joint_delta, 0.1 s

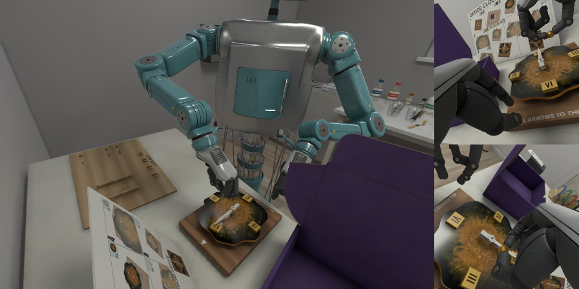R joints 77 27 -88 81 74 -45 0, 549 -51 899, -1 -1 -100, 58 82 -1, 2, tips 18 34 106, 19 58 108, 7 45 65. L joints 25 35 -47 116 8 -56 57, 474 95 875, 20 -30 -93, -96 12 -25, 6, tips 15 -32 124, 16 -62 125, 6 -44 74. Torso joints 339. Base. Camera 953 16 1288, -85 -18 -50, -24 97 5

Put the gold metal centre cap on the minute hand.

R492441499429527511441498t500501499i501496498m500500500 L500500500500501501500501t500500500i499500500m500500500 B500500500
